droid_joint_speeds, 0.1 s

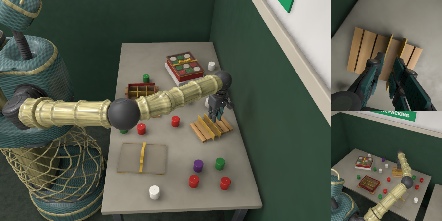R joints 110 21 64 66 -65 -82 -80, 936 -103 107, 0 0 -100, -87 -48 0, 20. Torso joints 511. Base. Camera 698 -1057 1098, -1 71 -71, 100 2 1

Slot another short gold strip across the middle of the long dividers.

[-0.06, -0.02, -0.02, -0.10, 0.02, 0.03, -0.02, 0.82, 0.000, 0.000, 0.000, 0.00]
